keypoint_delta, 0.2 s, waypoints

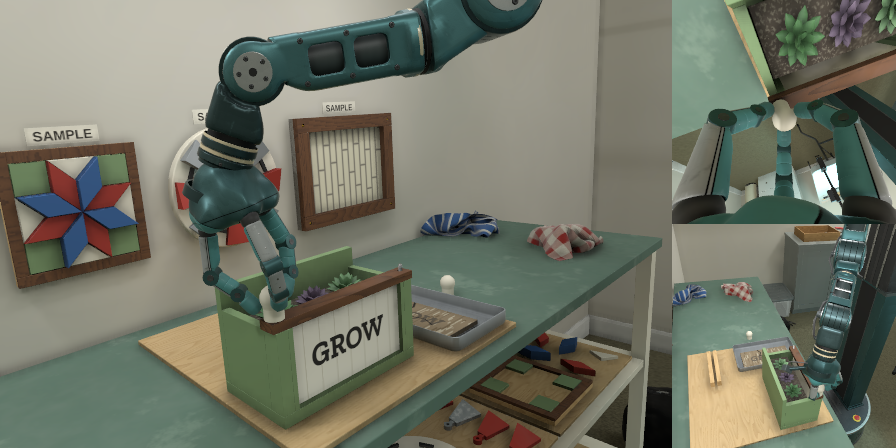R -86 188 530, 28 96 -1, 96 -28 -5, 27, tips 0 -22 153, 19 11 151, -19 11 151. Base. Camera 361, -1 21 98, 100 7 0

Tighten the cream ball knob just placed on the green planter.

R502500509504499493491501472t500505500i502501501m502499501 B500500500
